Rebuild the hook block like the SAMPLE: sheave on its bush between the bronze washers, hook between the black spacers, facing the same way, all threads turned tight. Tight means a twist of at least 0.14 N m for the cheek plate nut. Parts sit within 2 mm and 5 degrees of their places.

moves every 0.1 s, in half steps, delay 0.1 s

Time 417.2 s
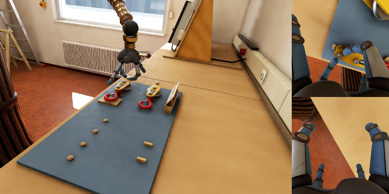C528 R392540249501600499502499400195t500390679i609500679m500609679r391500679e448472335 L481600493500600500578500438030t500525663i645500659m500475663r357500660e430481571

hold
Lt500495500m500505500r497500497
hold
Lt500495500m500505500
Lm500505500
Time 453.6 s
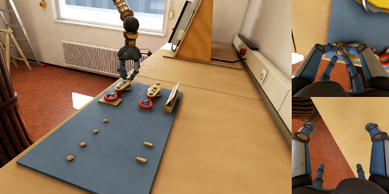C528 R392540249501600499502499400195t500390679i609500679m500609679r391500679e448472335 L482595493500600500571500430033t500526680i527500679m500473679r473500679e431473569

L497500500500414500500
L497500500501414498500
L498500499501412498500
L498498499500412500500
L497496500500420500500e502518501
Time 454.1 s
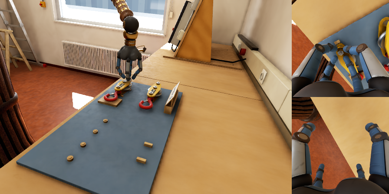C528 R392540249501600499502499400195t500390679i609500679m500609679r391500679e448472335 L482596493500600500600500505033t500526680i527500679m500473679r473500679e431476570

L497484500502452501500
L498472499500482500500
L495470494500488500500
L492472490500482500500
L494484484501474498500
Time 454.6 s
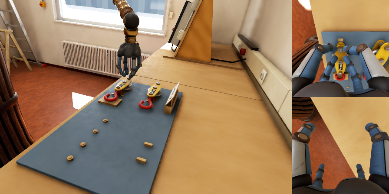C528 R392540249501600499502499400195t500390679i609500679m500609679r391500679e448472335 L481591492499600500589501546033t500526680i527500679m500473679r473500679e429475571

L494498481500466500500
L492504480500464500500
L492502480500464500500
L491502479500464500500
L492502480500464500500
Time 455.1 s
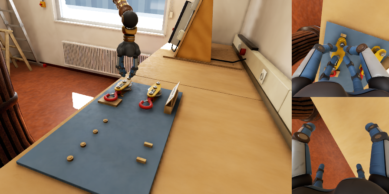C528 R392540249501600499502499400195t500390679i609500679m500609679r391500679e448472335 L480589487500600500570500571033t500526680i527500679m500473679r473500679e432475569

L491502481500464500500
L491502481500462500500
L492502480501462498500
L492502480501464498500
L493502483500468500500
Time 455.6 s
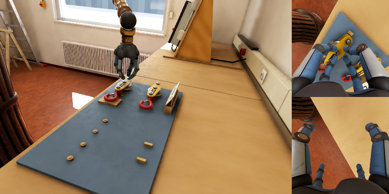C528 R392540249501600499502499400195t500390679i609500679m500609679r391500679e448472335 L478590482500600500540500591033t500526680i527500679m500473679r473500679e435477567

L493500485500472500500
L494500488500478500500
L494500491500486500500
hold
hold
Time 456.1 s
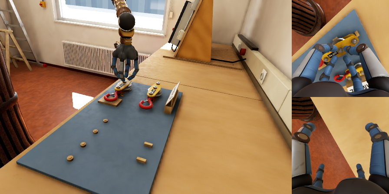C528 R392540249501600499502499400195t500390679i609500679m500609679r391500679e448472335 L477591478500600501517499598033t500526680i527500679m500473679r473500679e437479565

hold
L498510499
L498520499
L497522500
L499518502
hold
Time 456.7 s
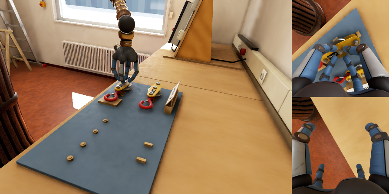C528 R392540249501600499502499400195t500390679i609500679m500609679r391500679e448472335 L477594478499600501517500598033t500526680i527500679m500473679r473500679e438481564

hold
hold
L497500500t500496500i497500500m500504500r503500500
Lt500490500i491500500m500509500r509500500
Li487500500m500512500r513500500
Lt500491495i487500494m500513494r513500494
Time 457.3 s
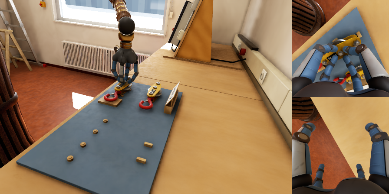C528 R392540249501600499502499400195t500390679i609500679m500609679r391500679e448472335 L477596478500600500517500598027t500523680i525500679m500476679r475500679e438482564

Lt500484490i478500486m500522486r522500486
hold
Lt500484490i478499485m500520486r520501486
Lt500481488i475499483m501524484r523501485
Li475498483
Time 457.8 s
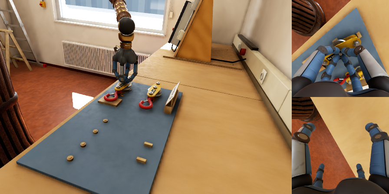C528 R392540249501600499502499400195t500390679i609500679m500609679r391500679e448472335 L477596478500600501517500598013t500518678i517502677m499485676r485499676e438482564

Lt500488493i479498486m501520486
Lt500487492i478498485m501521485r521501485
Li477498485m501522485r522501485
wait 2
L498506499
L498508499
L497512500
L497514500498506499500
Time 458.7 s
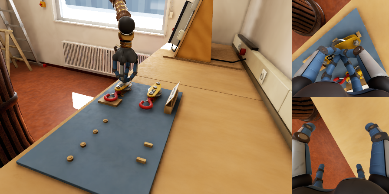C528 R392540249501600499502499400195t500390679i609500679m500609679r391500679e448472335 L477595478500600501517499598004t500512675i514502675m499488675r487499675e438482564

L497514500497538500500
L497514500499574502500
L500514500499592502500
L500514500499596502500
L500514500497594500500
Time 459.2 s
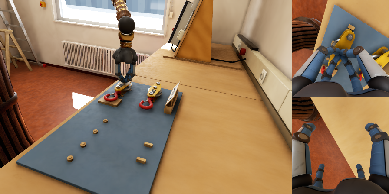C528 R392541249501600499502499400195t500390679i609500679m500609679r391500679e448472335 L477595478499600501567500574004t500512675i514502675m499488675r487499675e439479563

L500514500497594500500
L500514500499596502500
L500514500500596500500
L500514500498594499500
L500512500497594500500
